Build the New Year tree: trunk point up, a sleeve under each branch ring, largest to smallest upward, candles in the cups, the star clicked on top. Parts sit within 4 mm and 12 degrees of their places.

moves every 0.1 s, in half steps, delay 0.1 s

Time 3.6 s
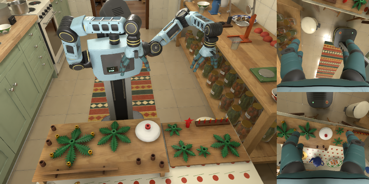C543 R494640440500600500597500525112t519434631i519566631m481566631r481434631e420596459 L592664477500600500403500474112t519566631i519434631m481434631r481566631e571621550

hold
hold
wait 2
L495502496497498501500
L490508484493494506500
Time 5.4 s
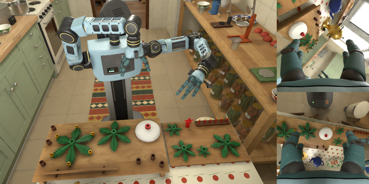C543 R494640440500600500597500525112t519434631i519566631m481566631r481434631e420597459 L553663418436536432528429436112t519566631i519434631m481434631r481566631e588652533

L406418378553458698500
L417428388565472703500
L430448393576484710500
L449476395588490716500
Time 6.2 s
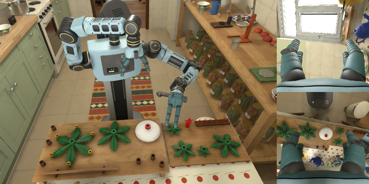C543 R494640440500600500597500525112t519434631i519566631m481566631r481434631e420597459 L533655375478491403468595499112t519566631i519434631m481434631r481566631e580683492

L460622477603486622500e467512447
L447612500595490600500e471506454
L440596516584494580500e474504462
L437578526575496563500e477502468
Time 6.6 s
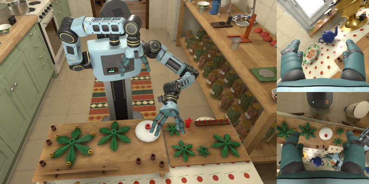C543 R494640440500600500597500525112t519434631i519566631m481566631r481434631e420597459 L525677373476534409417541537112t519566631i519434631m481434631r481566631e575685484

L442560531564498549500e482498472
L451542530550500536500
L464528525535502525500
L477514516520502514500
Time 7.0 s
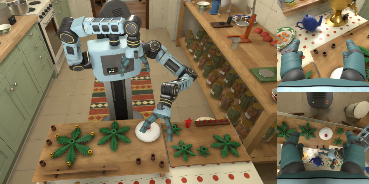C543 R494640440500600500597500525112t519434631i519566631m481566631r481434631e420597459 L516686377466554423410507544112t519566631i519434631m481434631r481566631e572685481

L490504508511500505500
hold
hold
hold
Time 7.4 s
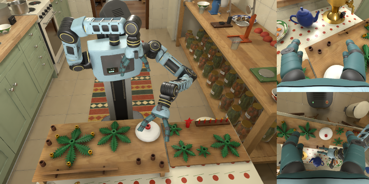C543 R494640440500600500597500525112t519434631i519566631m481566631r481434631e420597459 L515687379464558427410500544112t519566631i519434631m481434631r481566631e571685480

hold
hold
L497498503
hold
L497498503
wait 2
R489508491500494500500t500508500i500492500m500492500r500508500 L497508497t500492500i500508500m500508500r500492500
R480520476500488500500t500512500i500488500m500488500r500512500 L497518488t500488500i500512500m500512500r500488500
R467538452500478500500t500511500 L497536477t500488500i500512500m500512500r500488500
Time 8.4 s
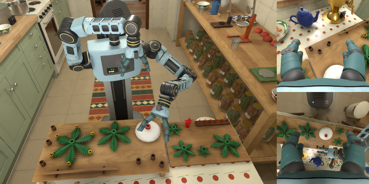C543 R493641440500600500596500526112t519436631i519565631m481565631r481435631e420597459 L514688379464558427410500544112t519565631i519435631m481435631r481565631e571685479

R454554433500468500500t500511499i500489499m500489499r500511499 L497550468t500489500i500511500m500511500r500489500
R442568414500460500500t500511500i500489500m500489500r500511500 L497550468t500489500i500511500m500511500r500489500
R435576402500454500500t500511500i500489500m500489500r500511500 L498542475t500490500i500511500m500511500r500489500
R431582396500450500500t500512500i500488500m500488500r500512500 L498530481t500492500i500513500m500513500r500487500
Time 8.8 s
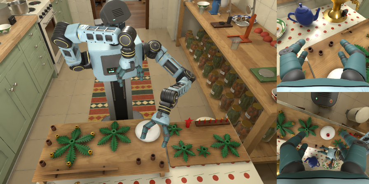C543 R487650429500600500590500543083t519451631i519550631m481550631r481450631e413600451 L514695374464558427410500544084t519549631i519449631m481449631r481551631e569687478

R430584393498450499500t500512500i500489500m500489500r500511500 L498526486t500497500i500503500m500503500r500497500
R430584393498450499500t500512500i500489500m500489500r500511500 L495534482t500491499i500513499m500513499r500487499
R431584392498450499500t500505500i500488500m500488500r500512500 L492542479t500500499i500499500m500499500r500501500
R432584390497450501500t500505500i500495500m500495500r500505500 L492542479t500501500
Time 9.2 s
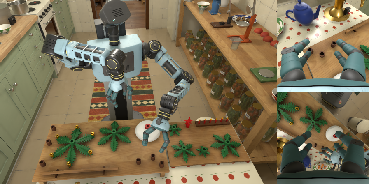C543 R475665410501600501573499568056t519465631i519538631m481538631r481462631e404609440 L514701370464558427410500544066t519541631i519459631m481459631r481541631e566689477

R433584391497450501500t500503500i500495500m500495500r500505500 L494534484i500495500m500495500r500505500
R433584391497450501500t500505499i500494499m500494499r500506499e488558459 L497518492
R435582391497450501500t500512497i500482496m500482496r500518496e493560462 L496506498t500501500
R436582390497450501500t500505499i500493499m500493499r500507499e502564461
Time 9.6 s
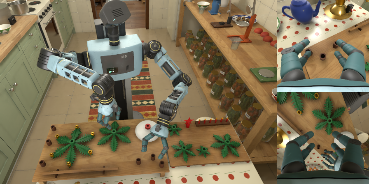C543 R463680389500600501548499588044t519470631i519530631m481530631r481470631e399620432 L513708367464558427410500544068t519542631i519458631m481458631r481542631e564691476

R436582390497450501500t500498501i500503501m500503501r500497501e510570463 L499500502
R437584388498450499500e521576463
R440582391498450499500t500495501r500493501
R447580408496458500500i500503500m500503500r500497500
